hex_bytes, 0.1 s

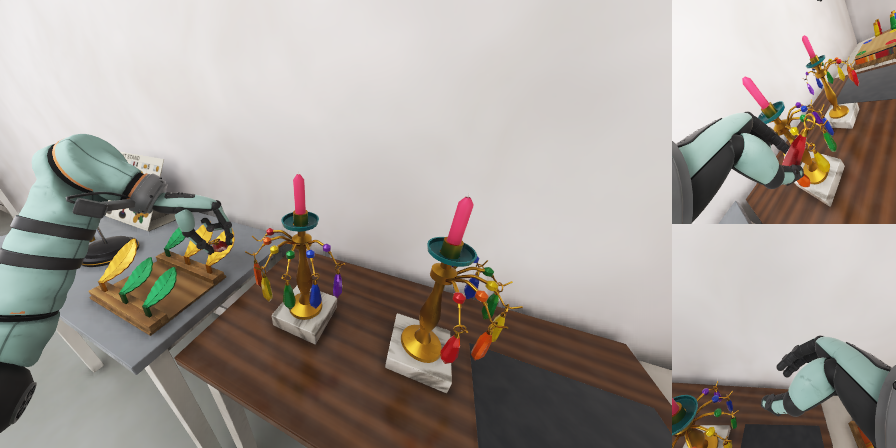R 373 42 218, -39 82 41, 73 0 69, 36, tips 12 15 105, 18 63 106, 4 64 106. L -205 228 339, 33 94 -9, -81 23 -54, 11, tips 13 -22 104, 13 -53 106, 6 -37 54. Base. Head -5 14. Camera 522, 1 48 88, 100 -2 0

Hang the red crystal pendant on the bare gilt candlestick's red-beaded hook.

8008008008008008008CE8008008008008008008008008007527DA83C84E8AC6D3FFF8017EC7FB806814800800800800800800800800800
